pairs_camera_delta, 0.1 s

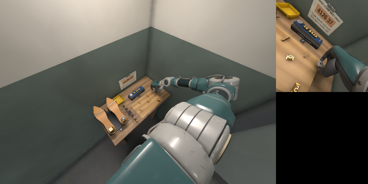R 152 -16 885, 1 56 83, -73 -56 39, 11, tips 16 28 124, 15 64 125, 7 45 63, -10 42 56, -22 42 51. Base. Head -42 55. Camera 1581, 0 -57 -82

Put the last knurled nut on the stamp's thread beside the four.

position x=-34 y=-22 z=-8 rotation rx=-0.1 ry=+0.8 rz=+1.2 grip=-11 thumb thumb_x=+0 thumb_y=+9 thumb_z=-2 index index_x=+1 index_y=-11 index_z=-3 middle middle_x=+0 middle_y=+0 middle_z=+0 ring ring_x=+0 ring_y=+0 ring_z=+0 little little_x=+0 little_y=+0 little_z=+0 | base forward=+0 left=+0 turn_left=+0.0
